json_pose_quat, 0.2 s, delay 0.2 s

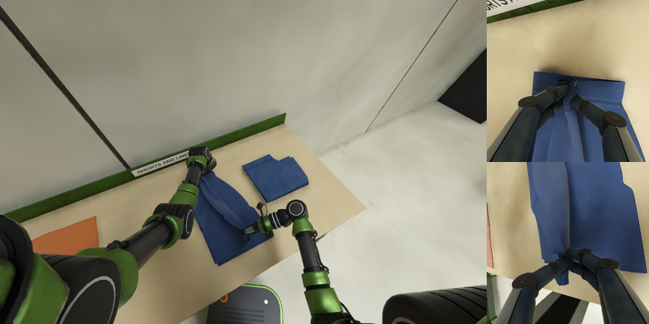R 370 3 940, 1 53 -85, 47 -75 -46, 0, tips 0 -6 143, 12 7 147, -12 7 145. L 668 282 885, 1 44 -90, 49 -79 -38, 0, tips 0 10 144, 12 -6 147, -12 -7 145. Base. Head 4 53. Camera 108 6 1769, 60 5 -80, 8 -100 0
{"right": {"position": [0.370, 0.003, 0.940], "rotation": [0.266, -0.933, -0.231, -0.072], "gripper": 0.000, "thumb": [0.000, -0.006, 0.143], "index": [0.012, 0.007, 0.147], "middle": [-0.012, 0.007, 0.145]}, "left": {"position": [0.668, 0.282, 0.885], "rotation": [0.218, -0.943, -0.244, -0.063], "gripper": 0.000, "thumb": [0.000, 0.010, 0.144], "index": [0.012, -0.006, 0.147], "middle": [-0.012, -0.007, 0.145]}, "base": [0.000, 0.000, 0.000], "head": [0.077, 0.921]}

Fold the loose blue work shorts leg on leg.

{"right": {"position": [0.387, -0.028, 0.905], "rotation": [0.265, -0.933, -0.237, -0.050], "thumb": [0.000, 0.015, 0.131], "index": [0.012, -0.014, 0.136], "middle": [-0.012, -0.008, 0.137]}, "left": {"position": [0.671, 0.274, 0.875], "rotation": [0.247, -0.937, -0.236, -0.076], "thumb": [0.000, -0.014, 0.131], "index": [0.012, 0.017, 0.135], "middle": [-0.012, 0.008, 0.137]}}
